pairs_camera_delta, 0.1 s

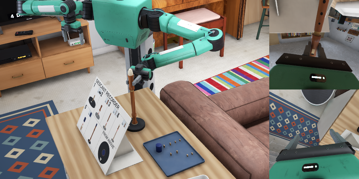R -356 -286 2088, 6 84 54, 87 22 -44, 110. L -17 -35 1750, -45 50 -74, 89 20 -41, 24. Base. Camera 1180, -6 -84 -54

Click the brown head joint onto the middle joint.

R: position x=+0 y=+0 z=+0 rotation rx=-0.1 ry=+0.0 rz=+0.0 | L: position x=+0 y=+2 z=+1 grip=-23 | base forward=+0 left=+0 turn_left=+0.0
